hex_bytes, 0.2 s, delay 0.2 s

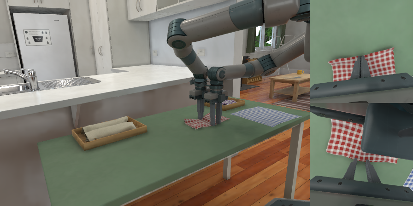R 303 399 1059, 0 100 0, 83 0 55, 32. L 245 399 1159, 0 100 0, 85 0 53, 2. Base. Camera 413, -1 25 97, 100 5 0

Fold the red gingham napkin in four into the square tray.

80F7F9800800800800BFA800800800800800800FC0800800800
